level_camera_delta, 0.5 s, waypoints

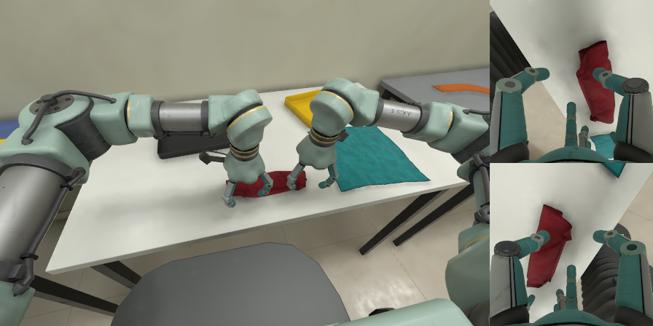R 171 431 353, -1 100 6, 6 6 -100, 76, tips 0 -46 147, 40 23 147, -40 23 147. L -4 431 311, -2 100 6, -38 -6 92, 76, tips 0 46 147, 40 -23 146, -40 -23 146. Base. Head -11 46. Camera 499, 0 72 69, 100 0 0

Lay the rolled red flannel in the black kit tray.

R512497525503586497501t500500500i500500500m499501499 L477496518502413504501t500500499i500500500m500499500 B500500500
